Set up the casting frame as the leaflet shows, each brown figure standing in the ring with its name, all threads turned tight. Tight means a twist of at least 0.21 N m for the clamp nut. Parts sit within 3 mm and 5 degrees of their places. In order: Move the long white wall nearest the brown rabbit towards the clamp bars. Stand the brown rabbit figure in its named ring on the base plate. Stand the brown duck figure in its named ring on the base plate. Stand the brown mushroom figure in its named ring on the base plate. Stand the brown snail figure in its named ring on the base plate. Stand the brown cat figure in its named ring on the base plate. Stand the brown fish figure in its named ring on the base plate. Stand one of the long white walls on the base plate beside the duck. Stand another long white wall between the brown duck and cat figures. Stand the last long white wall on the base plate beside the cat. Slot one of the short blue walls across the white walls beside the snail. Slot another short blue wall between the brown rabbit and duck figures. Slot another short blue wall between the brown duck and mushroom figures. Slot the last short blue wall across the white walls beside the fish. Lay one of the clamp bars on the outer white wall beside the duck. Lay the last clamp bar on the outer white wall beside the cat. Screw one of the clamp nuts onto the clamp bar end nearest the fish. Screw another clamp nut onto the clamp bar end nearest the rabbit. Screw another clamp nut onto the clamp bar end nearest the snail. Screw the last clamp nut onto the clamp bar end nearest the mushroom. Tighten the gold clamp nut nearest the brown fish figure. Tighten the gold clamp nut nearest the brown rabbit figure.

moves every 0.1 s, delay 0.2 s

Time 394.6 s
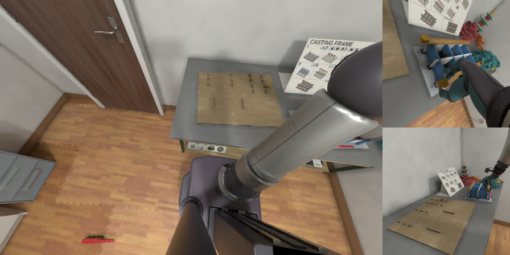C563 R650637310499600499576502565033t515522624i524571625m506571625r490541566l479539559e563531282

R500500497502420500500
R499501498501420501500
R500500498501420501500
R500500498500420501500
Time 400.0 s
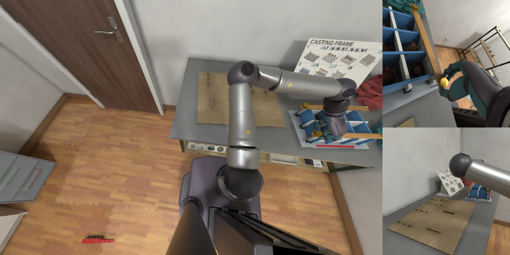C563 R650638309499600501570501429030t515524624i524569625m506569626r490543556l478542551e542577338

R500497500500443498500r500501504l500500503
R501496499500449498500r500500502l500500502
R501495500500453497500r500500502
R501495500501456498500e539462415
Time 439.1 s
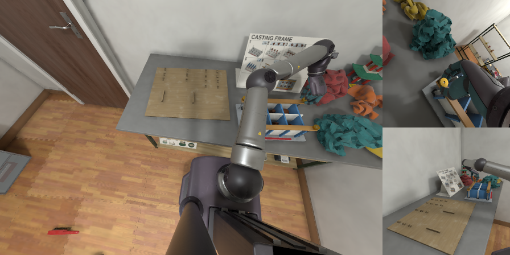C563 R654637359501600500537500407022t514528624i524566625m507565626r490543556l478542551e564588338

R498498497500430500500i500503500m500504500r500499504l500499503
R498498497499424499500t500498500r500498507l501498506
R498499499499422498500r500499504l500499504
R498498499500425498500r500501504
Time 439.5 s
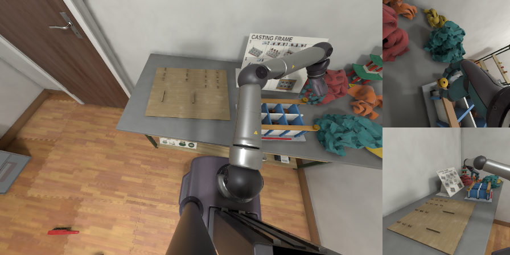C563 R654637359499600501574502433034t515523624i524572625m507571626r490542558l478540553e551581339

R499497500500430498500r500500502l500500502
R500496500501437498500r500500502
R500496500501443498500
R501495500501446498500r500499501l501500501e558461433
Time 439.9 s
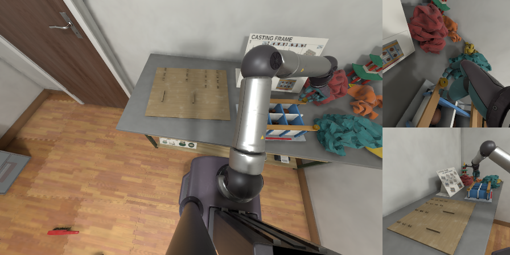C563 R654637359497600500600503508034t515522624i524571625m507572626r490542564l478539557e548557326

R501495500501447498500r500499501l501500501e559475438
R501495500502443498500e561488443
R501495499502437499500r500500501l500500501e564501451
R501496498502430500500e565514462
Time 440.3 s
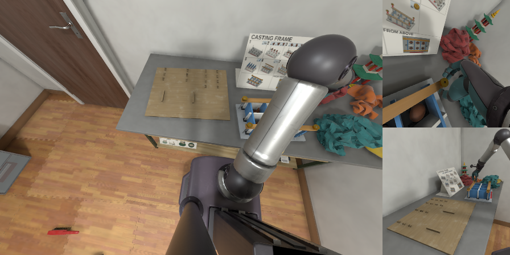C563 R654637359498600498577502563034t515522624i524571625m507572626r490541565l479539559e565543305

R502497498503424500500e566529475
R502498497503421501500
R501499495503419501500
R501500494502422501500t500505500i500491500m500494500
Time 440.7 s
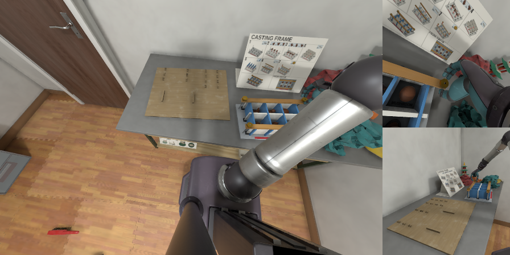C563 R653637360500600497517503599034t515522624i524571625m507572626r490540566l479539560e584545293

R501501496501428501500
R500502498500437502500i500496500m500494500
R499501499500455502500t500504500i500497500m500495500
R499501498500474501500t500504500i499500500
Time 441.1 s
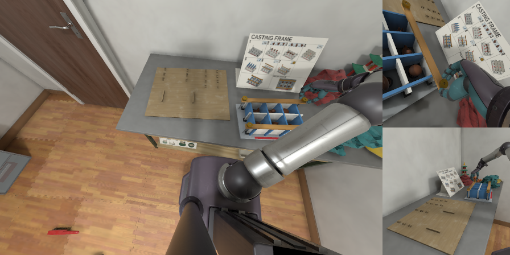C563 R654637359501600500445501583029t515524624i524567625m507569626r490541566l479539560e602563294

Rt500502499i500499499m500499499
Rt500506498i500497499m500497498r500500498l500500499
Rt500511497i500494499m499494497r500500497l500500497
Rt501511497i499495499l501500497
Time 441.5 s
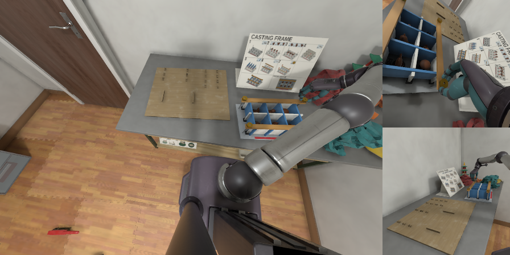C563 R654637359501600500412500548022t515527625i523565625m507564626r490541566l479539560e607577299

R499499499499502500500t500509498r500500497
R499499499500516500500t500507498i499497499r500500497l501501498
R499499498500534500500l500500498
R499498497500551500500m500495499r500500497l500500498e474438475
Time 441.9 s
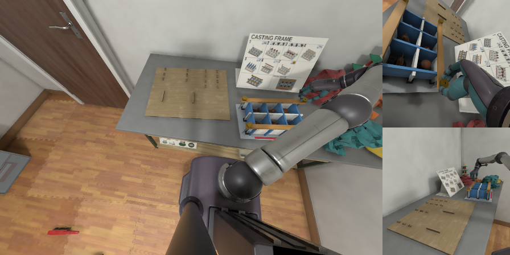C563 R654637359500600500412500548020t515529624i523563625m506564625r490540563l479539557e608577300

R499499497500564500500t500508498r500500497l500500498
R500498497500572499500t501509498i500496499m500494498l500501498
R500498497501577499500t501511498r500501497l500501498
R500498497501579499500i499495499l500501498
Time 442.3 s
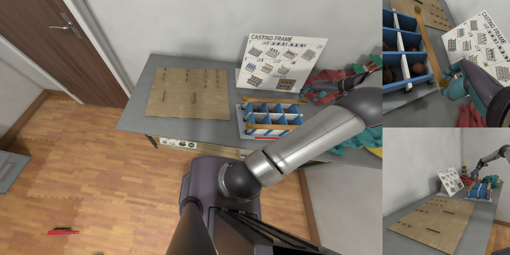C563 R654638359500600499441500581020t515528624i523563625m506564625r490540560l479540554e602562294

R500497498501577499500m500493497
R500497499500573499500r499501499l500501499e435474525
R499497499500566499500
R499497500501560499500
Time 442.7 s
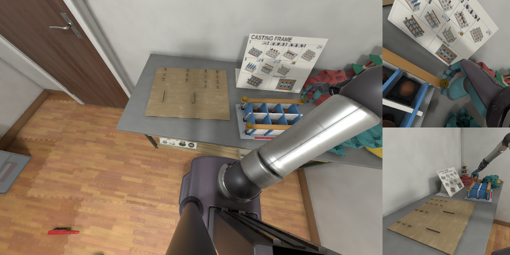C563 R654638360499600499521501598020t515529624i524563625m506565625r491541557l478541552e585545291

R499496499501554498500i499494498r500501499
R499496500500552498500
R499496500500552498500e434542570
R498496500499556498500e437558573
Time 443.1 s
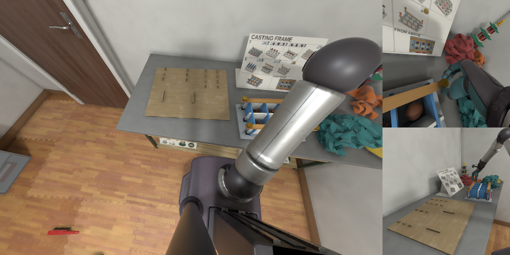C563 R654637359498600500578501563020t515530624i524563625m506565625r490542556l478542551e566543304

R498497500499562498500e447574571
R497498500499569498500
R497499499499574499500
R497500498499577499500
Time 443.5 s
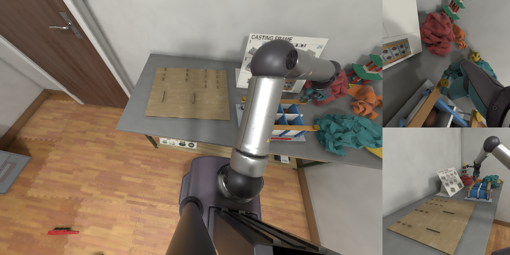C563 R654637359498600501600502508020t516530624i524564625m506565625r490543556l478542551e548557325

R498500498499579499500
R498499497498575499500t499506498i499495498m500494498
R498499498498558500500t500502500i500499500m500498500
R498498498499533500500t500499500i500502500m500501500
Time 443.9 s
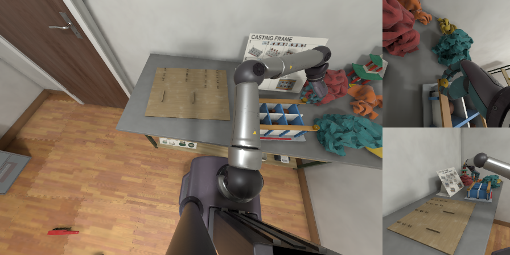C564 R654637359500600502574501433020t516530624i524564625m506565625r490543556l478542551e550581338

R498498498499496501500t500497500i500504500m500504500e496502501
R497497498500465501500t500495500i500506500m500506500r500500501
R497497498500442501500t500494500i500506500m500506500r500497503l500500503
R497497498500429500500t500496500m500503500r500498506l501498505
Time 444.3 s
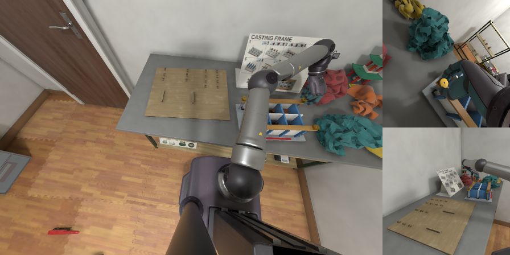C563 R654637359501600500537500407024t516527624i524565625m506566626r490543556l478542551e564588338

R498499498500423499500r500499504l500499503
R498499499499421498500t499500500r500500503l501497504
R499498499500425498500r500500502l500499504e503423450
R499497499500430498500
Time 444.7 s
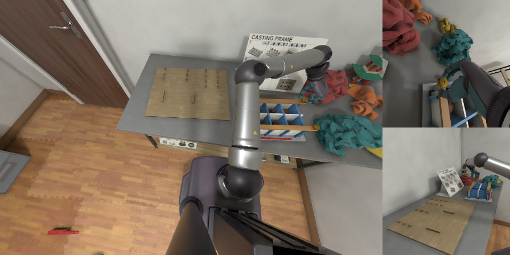C563 R654637359498600501587502451034t516522624i524571625m506571626r490540561l479540555e547575337

R500497499500438498500r500500502l500500502
R500496499501444497500r500500502
R500496500501447498500r500500502
R500495500502447498500r500500502
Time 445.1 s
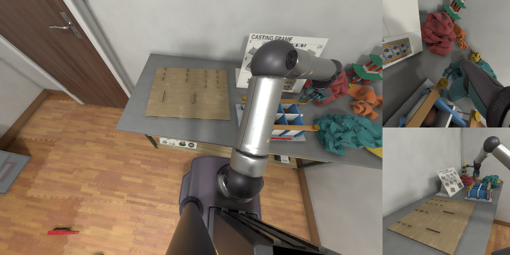C563 R654637359497600499597503526034t515522624i524571625m506571626r490540563l478539559e552552320

R500495500502442499500
R501495499502436499500e563500450
R501496498502430499500e563514463
R501497498503424499500e563529477
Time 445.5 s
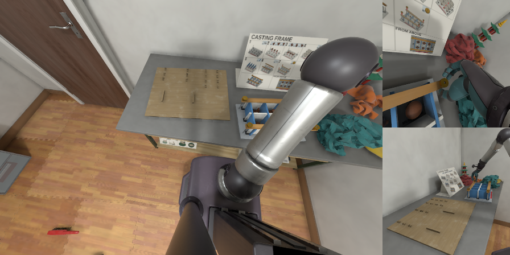C563 R654637359498600498567503574034t515522624i524571625m506571626r490540565l478539559e571542301

R500498497503421500500
R500499495503419501500t500501500i500499500m500498500
R500500495502423501500t500505500i500496500m500494500
R500502497501429501500
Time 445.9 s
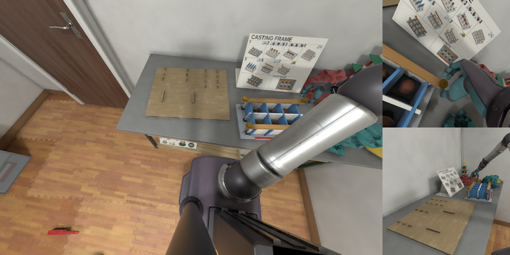C563 R654637360500600498495502600034t515522624i524571625m506571626r490540566l478539559e589549292

R499502500501437501500t500505500i500496500m500494500
R498502500500454501500t500504500i500495500m500496500
Rt500504500m500499499
Rt500501500i499500500m500498499
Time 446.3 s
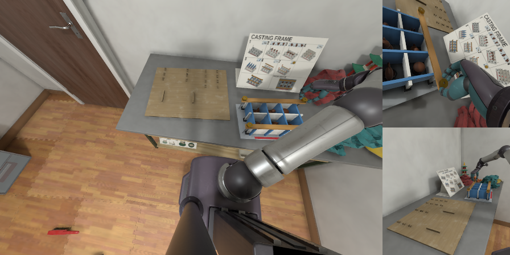C563 R654637359501600500425501566025t515527624i524568625m506566626r490540566l478539559e605568296

Rt500506498i499499499m500496498r500500499
Rt501511497i499497499m500493498r500500497l501500497
R499500499t502513497i500495499
Rt502512497m500493498r500500497
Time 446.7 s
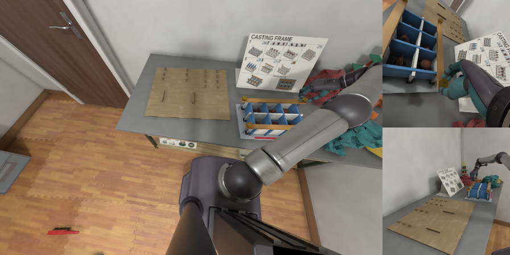C563 R654637359500600500412500548022t515528625i523566625m506565625r490540566l478539559e608577300

Rr500500497l501501497
R498500499500502500500
R498500498500516500500t501512497r500500497
R498500497500534500500r500500497l500500498
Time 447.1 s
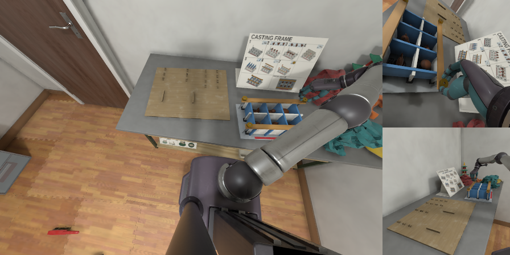C563 R654637359500600500412500547020t515529624i524564625m506564625r490540562l479539556e608578300

R498499497500552500500e473437474
R499499497500565499500
R499499497500574499500t503512497r500501498l500501499
R499499497501579499500
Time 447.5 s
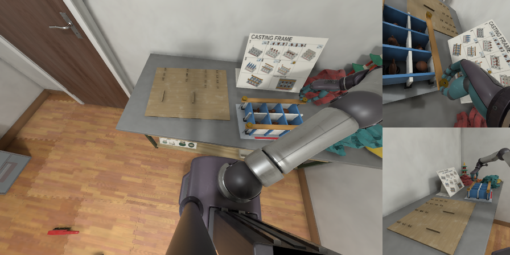C563 R654637359500600499428500570020t514529624i524564625m506564625r491540558l479540553e604568295

R499498497501579499500
R499498498501578499500i499496499r499501499l500501499
R499497499501573499500e434474526
R498497499501567499500
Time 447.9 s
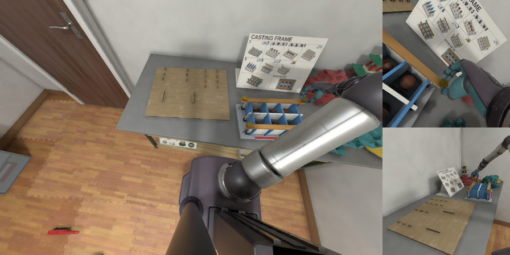C563 R654637360500600499500501600020t514529624i524564625m506564625r491541557l479541552e589548291

R498497499501560498500r500502499
R498497500501555498500
R498497500500552498500
R498496500500553498500
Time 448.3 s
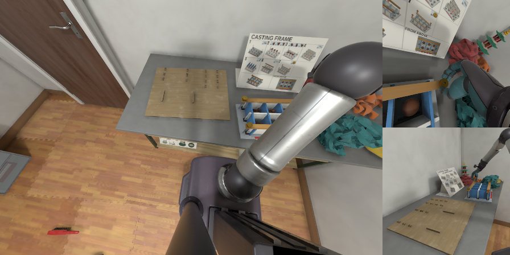C563 R654637359498600499568502573020t515530624i524565625m506564625r490542556l478542551e570542301

R498496501500557498500
R497497501500563498500t502511497i499494498
R497499500500570498500
R497500499499575498500
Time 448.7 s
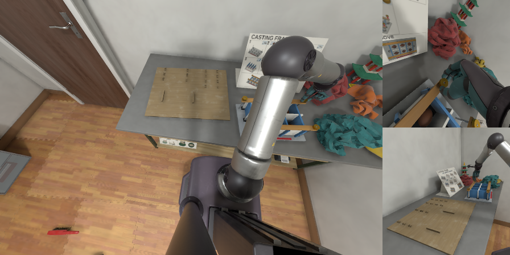C563 R654637359498600500597502524020t515530624i524565625m506564625r490543556l478542551e552552320

R497500499499578498500
R498500498499580499500e551566521
R498500498499575499500t501507498i499496499m500495498
R499499499499556500500t500502500i500499500m500499500
